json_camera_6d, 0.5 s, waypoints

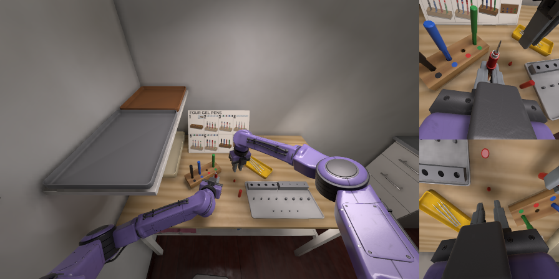R 148 155 751, 0 76 65, -97 16 -20, 22. L 32 204 715, 27 -16 95, 95 21 -24, 11. Base. Camera 1492, 0 -76 -65
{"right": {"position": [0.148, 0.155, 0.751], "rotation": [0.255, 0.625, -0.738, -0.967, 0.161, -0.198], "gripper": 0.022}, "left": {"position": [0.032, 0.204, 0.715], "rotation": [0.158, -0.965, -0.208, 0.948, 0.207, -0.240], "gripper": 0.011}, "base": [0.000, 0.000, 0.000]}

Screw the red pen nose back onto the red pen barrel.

{"right": {"position": [0.148, 0.240, 0.823], "rotation": [0.254, 0.629, -0.735, -0.967, 0.170, -0.189], "gripper": 0.022}, "left": {"position": [0.032, 0.204, 0.715], "rotation": [0.158, -0.965, -0.208, 0.948, 0.207, -0.240], "gripper": 0.000}, "base": [0.000, 0.000, 0.000]}
